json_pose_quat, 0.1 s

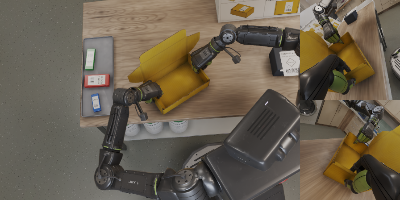R 462 -82 908, 1 14 -99, 0 99 14, 1, tips 15 32 124, 17 51 124, 7 45 61, -11 43 56, -22 42 51. L 442 145 913, 1 -6 -100, -11 99 -6, 2, tips 17 -35 122, 16 -59 124, 7 -45 63, -10 -43 56, -22 -42 51. Base. Camera 9 262 2179, 33 -7 -94, -47 -88 -10
{"right": {"position": [0.462, -0.082, 0.908], "rotation": [0.007, 0.001, 0.997, 0.071], "gripper": 0.001, "thumb": [0.015, 0.032, 0.124], "index": [0.017, 0.051, 0.124], "middle": [0.007, 0.045, 0.061], "ring": [-0.011, 0.043, 0.056], "little": [-0.022, 0.042, 0.051]}, "left": {"position": [0.442, 0.145, 0.913], "rotation": [0.002, -0.053, 0.998, -0.031], "gripper": 0.002, "thumb": [0.017, -0.035, 0.122], "index": [0.016, -0.059, 0.124], "middle": [0.007, -0.045, 0.063], "ring": [-0.010, -0.043, 0.056], "little": [-0.022, -0.042, 0.051]}, "base": [0.000, 0.000, 0.000]}

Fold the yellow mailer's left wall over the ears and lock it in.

{"right": {"position": [0.462, -0.081, 0.905], "rotation": [0.006, 0.001, 0.997, 0.074], "gripper": 0.000, "thumb": [0.017, 0.052, 0.117], "index": [0.019, 0.039, 0.118], "middle": [0.006, 0.045, 0.063], "ring": [-0.011, 0.043, 0.057]}, "left": {"position": [0.441, 0.146, 0.912], "rotation": [0.001, -0.053, 0.997, -0.053], "gripper": 0.000, "thumb": [0.020, -0.066, 0.107], "index": [0.023, -0.028, 0.107], "ring": [-0.010, -0.043, 0.057], "little": [-0.021, -0.042, 0.051]}}
